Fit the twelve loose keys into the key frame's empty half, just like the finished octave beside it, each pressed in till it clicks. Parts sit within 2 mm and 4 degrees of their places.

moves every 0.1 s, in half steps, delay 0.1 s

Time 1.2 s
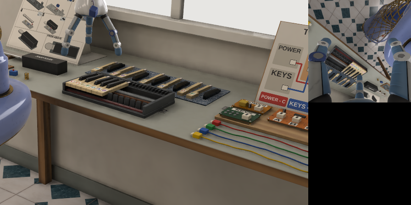C521 R460591595499600500406499533142t500418647i571541647m429541647e389502567

hold
B502496500
B508485500
B515472500
B521462500
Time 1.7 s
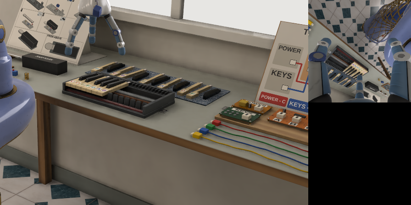C521 R464591595500600500406500533142t500418647i571541647m429541647e392502567

B524455500
B525453499
B523456499
B519464500
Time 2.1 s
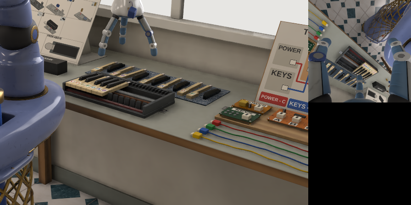C521 R487591599499600500406499533142t500418647i571541647m429541647e413502571

B513476500
B506489500
hold
hold
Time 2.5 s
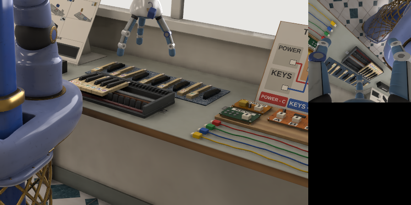C521 R496591600499600499406499533142t500418647i571541647m429541647e425502573

hold
hold
hold
R504502514500502500500t500503500i498499500m502499500
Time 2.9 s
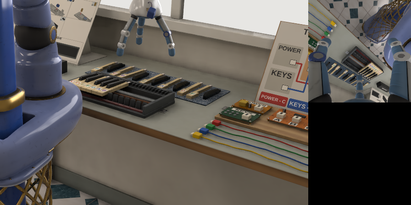C521 R496591600499600500406499533142t500418647i571541647m429541647e425502573

R507506532500506500500t500508500i493496500m507496500
R513514561500512500500t500512500i490494500m510494500
R519518585500518500500t500510500i491495500m509495500
R523520599501522498500t500508500i491495500m509495500
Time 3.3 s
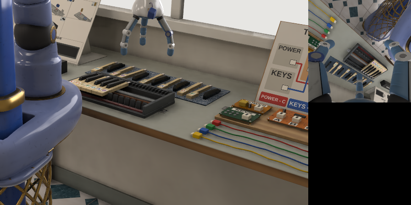C521 R498593610499600499408499539127t500428647i562536647m438536647e428500580

R523522602501522498500t500506500i491495500m509495500
R523522602501520498500t500505500i491495500m509495500
R523522605501522498500t500506500i491495500m509495500
R523522602504522498500t500507500i491495500m509495500
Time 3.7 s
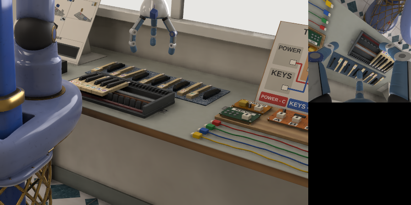C521 R503598632499600498416500554106t500437647i552530647m448530647e432500611

R521522595504520498500t500507500i491494500m509494500
R515516568503514500500t500508500i490494500m510494500
R510508543503508500500t500508500i490494500m510494500
R504502520t500508500i490494500m510494500
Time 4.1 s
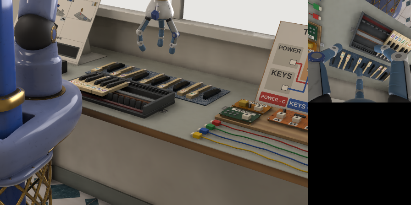C521 R507602649499600499424500564082t500446647i541523647m459523647e435506630

Rt500508500i489494500m511494500
Rt500510500i489494500m511494500
Rt500512499i489494499m511494499
Rt500512499i495497499m505497499
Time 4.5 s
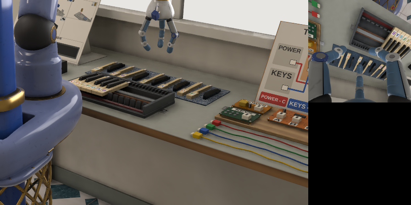C521 R508602651500600500424500565060t500455647i530517647m470517647e436506632

Rt500512500i495497500m505497500
R499502504t500512500
R494506516t500503499i493496498m507496498
R487514534t500501500i499500500m501500500
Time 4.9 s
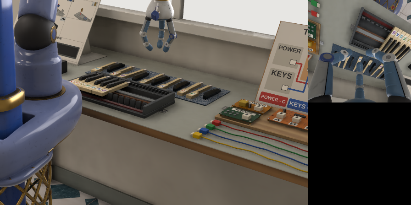C521 R507602651500600500424500565037t500472647i522513647m478513647e436506632

R477524557500496500500t500502500i498499499m502499499
R470532575t500511497i490494495m510494495e486518541
R465534583500496500500t500502500i502501500m498501500e485522545
R462536586500494500500t500499501i504502502e486524544
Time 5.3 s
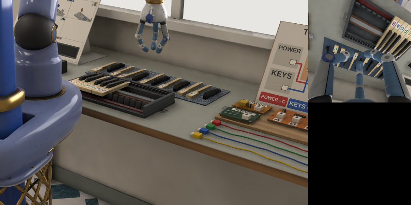C521 R502608665500600499423500563023t500478645i515509644m485509644e434509638

R464536585503494500500m493504503e486526544
R464536585503496500500
R464536585503494500500
R464536585502494501500
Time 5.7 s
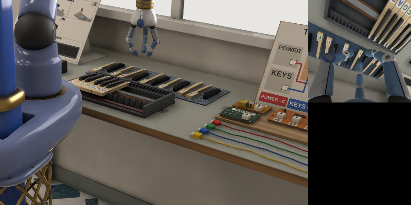C521 R494616683500600499420500560034t500475647i521512647m478513646e431515648

R464536585500496500500
R464538585501496498500
R464536585503494500500
R464534585503494500500e489546543
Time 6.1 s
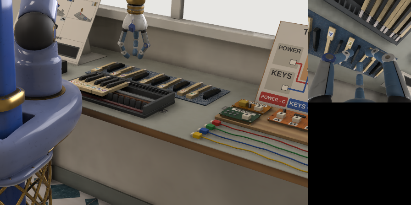C521 R487624702500600499418501557034t500475647i521512647m478513647e429523658

R465532586503494500500e489550543
R465530586
R466528582502496501500
R471526570502496501500
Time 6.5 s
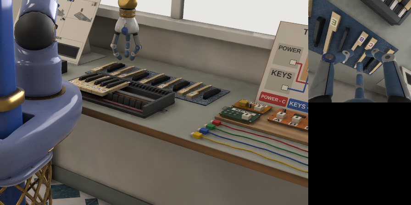C521 R480631719500600499416501554034t500475647i521512647m478513647e427534667

R481526550503496500500
R489524528
R495522512
R500518503
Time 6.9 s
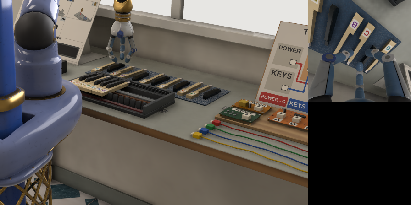C521 R475637731500600500415500552034t500475647i521512647m478513647e427543672

R503512500
R500506500
hold
R500500500
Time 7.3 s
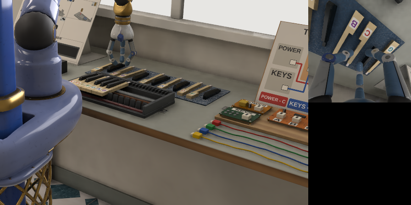C521 R475640731500600500415500552034t500475647i521512647m478513647e428544673

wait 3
R500504500500502500500
R502508501500504500500
R502510501500504500500
R500510500
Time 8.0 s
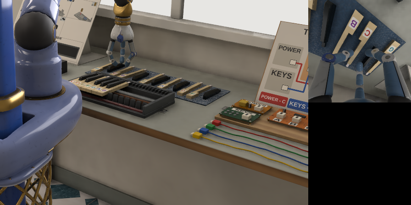C521 R475640731500600500415500553034t500475647i521512647m478513647e428545673

R500510500500502500500
R500512500
R502512501
R503510500
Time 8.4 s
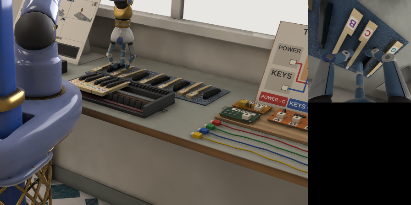C521 R475643731500600500416500555034t500475647i521512647m478513647e428546674

R501510498
R500510500
R500512500
R500512500e496510505
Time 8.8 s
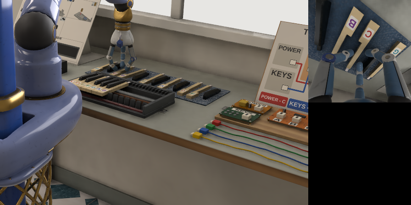C521 R476646731500600500416500555034t500475647i521512647m478513647e429547675

R500510500e496510505
R500510500
R500500500
hold
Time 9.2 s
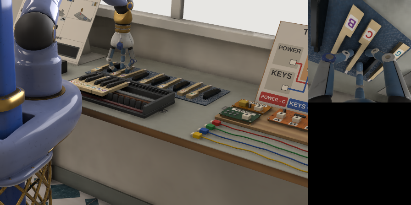C521 R476648731500600500416500555034t500475647i522512646m478513647e428549675

R500500500
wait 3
Rt500502500i499499500m501499500
Rt500505500i496497500m504498500
Rt500505500
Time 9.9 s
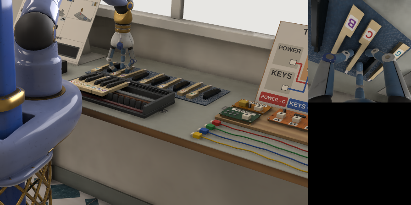C521 R476648731500600500416500555033t500476647i521512647m479512647e428549675

Rt500505500i495497500m504498500
Rt500505500i495498500m504497500
Rt500505500i495498500m504497500
Rt500505500i495498500m504497500
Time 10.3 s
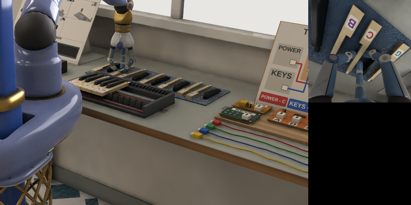C521 R476647731500600500416500555021t500482647i516509647m483510647e428549675

Rt500500499i499500500m505497500
R500500500t500499499m505497499
Rm506496499
Rt500504499i496497498m504497498
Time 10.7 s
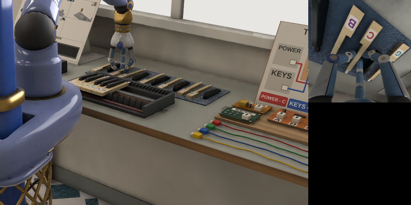C521 R476647731500600500416500555018t500481647i514509647m487508647e428549675

Rt500514494i484490491m513492492
Rt500522489i475485483m522487484
Rt500525486i476484482m524484481
Rt500524487i480485483m521485482
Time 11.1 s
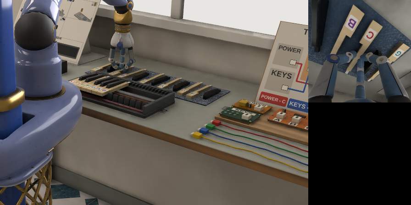C521 R476647731500600500416500555007t500483646i505507643m494507644e428549675

R500492500
R500484500
R501470498
R501456498
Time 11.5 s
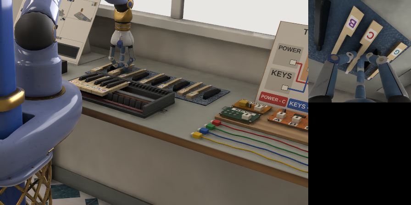C521 R476645731500600500416500555006t500484646i505507643m494507644e428548675

R499454489
R498456475499500502500
R502456449496500502500
R504456422496502502500e482440463
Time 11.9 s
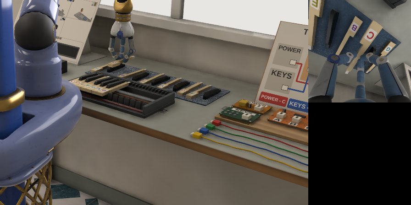C521 R475635727500600500416500555006t500484646i505507643m494507644e427541671

R502468406496502502500
R500486402495500503500
R502496399493500502500
R502498399493500502500e494460464
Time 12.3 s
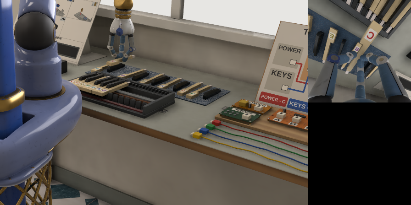C521 R476630707498600498417499555006t500484646i505507643m494507644e424528662

R502498399495500503500e497464463
R504500400495500503500
R502502399493500502500
R502502399493502502500
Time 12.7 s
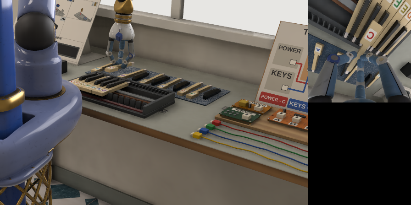C521 R476630685496600495417499555006t500484646i505507643m494507644e424519653

R503504402493502502500
R503506405493500502500e508480472
R503508426495500503500e506488484
R502510452
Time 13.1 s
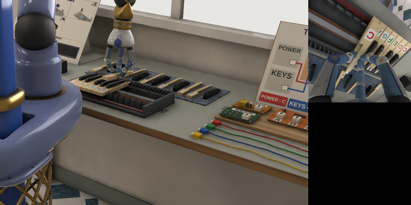C521 R476631664494599492417500556006t500484646i505507643m494507644e426512645

R501510477
R501512493
R501510498
R502506501
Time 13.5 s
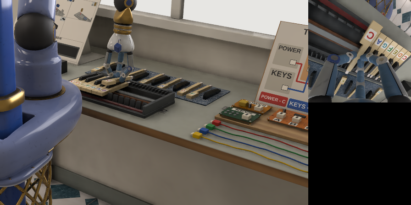C521 R476633660493599491417500556006t500484646i505507643m494507644e428512644

R500502500
hold
hold
R503502500
R503506500501500498500
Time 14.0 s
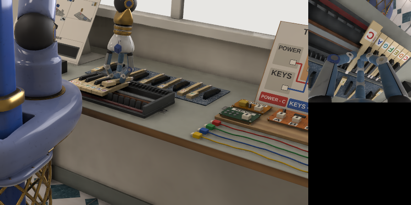C521 R476634660493599490417500556006t500484646i505507643m494507644e428512645

R503508500
R501510498501498498500
R502512501
R502512501
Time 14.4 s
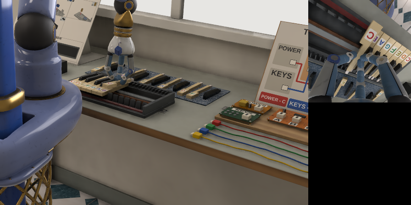C521 R476635660494599491417500556006t500484646i505507643m494507644e429513645

R500510500
R500508500499500502500
R500506500
R502504501
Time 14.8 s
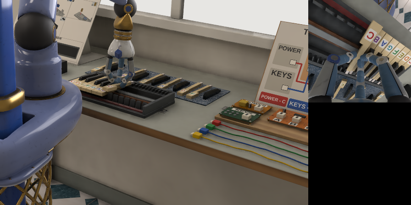C521 R476638660494599491417500556006t500484646i505507643m494507644e430514647

R500502500
hold
hold
Rt500518490i485488488m516488487
R500502500t500506497i495496496m506496496
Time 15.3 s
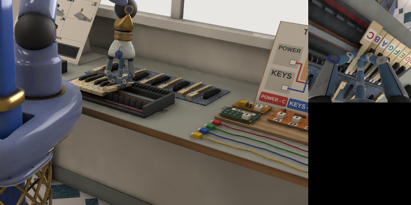C521 R477638660494599491417500556006t500484646i505507643m494507644e430515648

Rt500499500i501500500m499500500
Rt500499500i501501500m499501500
Rt500499499i501501500m498501500
Rt500499500i501501500m497502501
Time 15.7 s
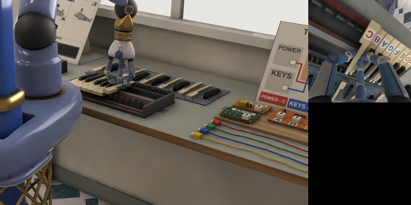C521 R477639660494599491417500556010t500481647i507508644m494507644e430515648

Rt500496499i506503500m492504501
Rt500495500i508503502m487505503
R499500502i510504503m485506504
Rt500499500i510504503m485507504
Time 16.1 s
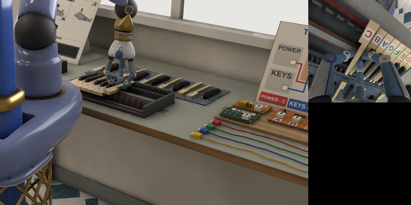C521 R477639660494599491417500556019t500476646i512508644m488507643e430515648

Rt500502500i510504503m486507504
Ri508505503m487508504
Ri507505502m488508504
Ri505505502m488509504
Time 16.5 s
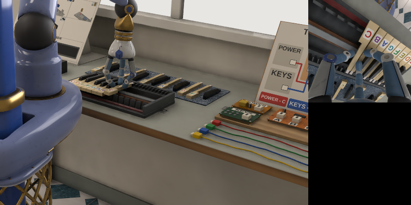C521 R477638660494599491417500556028t500478646i521509646m481509644e430514647

Ri504505502m489509505
R496502502i503505502m489509505
R495498503i502505502m489510505
R496490502i501505501m490510505
R498482499i500505501
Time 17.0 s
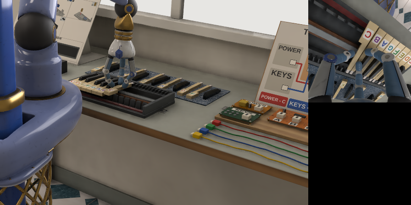C521 R477638660494599491417500556031t500478646i523510647m479509646e430514647

R502482489i499504501m495509503
R507486480498502499500i498500499m498508501
R508494478i497497499m502504500
R506502481m507495497
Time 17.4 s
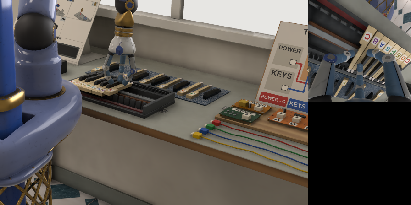C521 R477634657494599490417501556039t500478646i522515648m472518650e429512644

R504508490i498497499m508493497
R500510497m506493497
R499512502
R499514502e500512516
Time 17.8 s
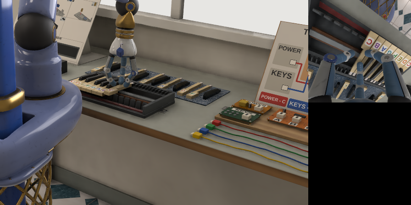C521 R478635655494599490417501556030t500478646i520511647m479513647e430512644

R500514500
R498518499m500500501
R498522499
R498526499m500500503
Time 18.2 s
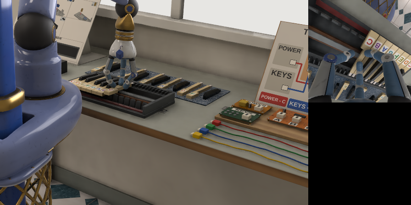C521 R478637655494599491417501556028t500478646i520511646m481511645e430513645

R498526499497500500500
R500526497i498502502m499502504
Ri498503503m498503505
R500526494i497504503
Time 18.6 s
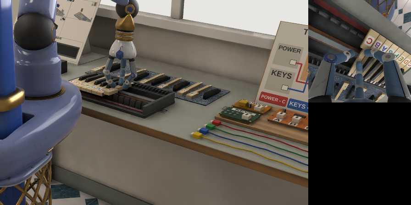C521 R478637656494599491417500556028t500478646i521509645m482509644e431513646

Rm497504505
Ri496505503m496504505
R498526496m496504506
R498510496m496505506
R498494496i496505503
R498486496i498504501m495505504
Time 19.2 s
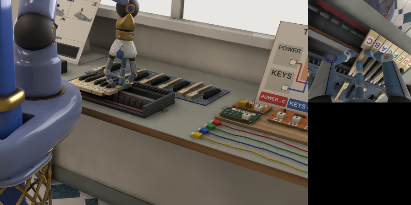C521 R478637655494599491417500556027t500478646i519511647m482510646e431513645

R497482497i501499499
R500484500i502497498m500499498
R500490500m502497497
R500494500
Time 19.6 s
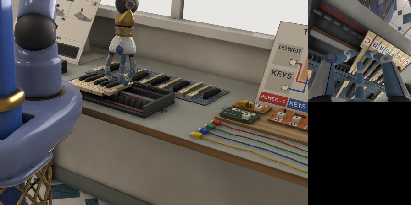C521 R478633655494599490417501556031t500478646i518513647m478514650e429511642

hold
hold
hold
R500502500m500500499
R501506498
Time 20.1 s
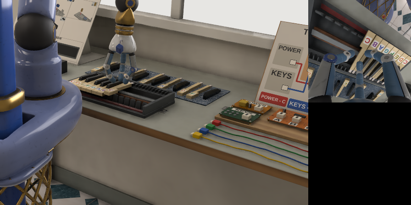C521 R478632655494599490417501556029t500478646i519512647m480511647e429511642

R503512497
R502514494500498500500
R502512494
R503508497
